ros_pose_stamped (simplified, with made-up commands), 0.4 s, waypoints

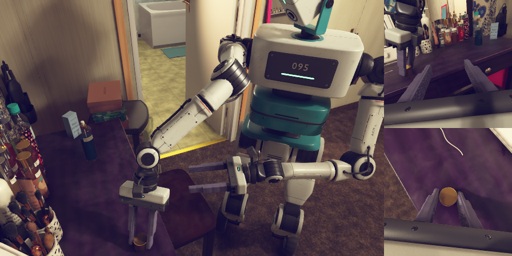R 651 -320 26, 40 5 -92, 12 -99 0, 42. L 430 -248 88, 37 -92 -13, -93 -37 0, 77. Camera 1011 -43 739, -76 -27 -59, -35 94 2
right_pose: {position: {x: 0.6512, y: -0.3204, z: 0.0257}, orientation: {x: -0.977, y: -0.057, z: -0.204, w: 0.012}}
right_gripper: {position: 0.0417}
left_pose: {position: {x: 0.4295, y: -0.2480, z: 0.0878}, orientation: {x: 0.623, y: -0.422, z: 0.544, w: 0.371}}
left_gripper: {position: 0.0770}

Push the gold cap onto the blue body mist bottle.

right_pose: {position: {x: 0.6419, y: -0.3228, z: 0.0572}, orientation: {x: -0.977, y: -0.062, z: -0.205, w: 0.013}}
right_gripper: {position: 0.0323}
left_pose: {position: {x: 0.4296, y: -0.2479, z: 0.0878}, orientation: {x: 0.623, y: -0.422, z: 0.545, w: 0.370}}
